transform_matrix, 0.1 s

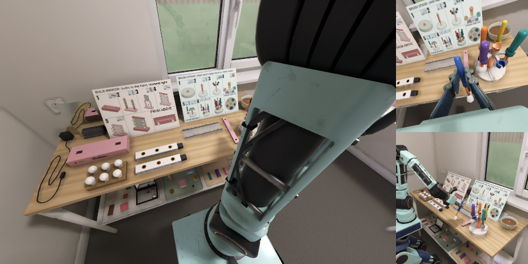R 363 -270 222, 72 4 -69, 5 -100 0, 15. Base. Head -18 47. Camera -3 111 623, 65 -22 -73, -31 -95 0
matrix: 0.690 0.047 0.723 0.363 0.029 -0.999 0.037 -0.270 0.724 -0.004 -0.690 0.222; gripper: 0.015
base: 0.000 0.000 0.000
head: -0.318 0.814

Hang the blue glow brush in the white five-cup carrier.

matrix: 0.572 0.048 0.819 0.334 0.018 -0.999 0.046 -0.300 0.820 -0.012 -0.572 0.231; gripper: 0.000
head: -0.316 0.815
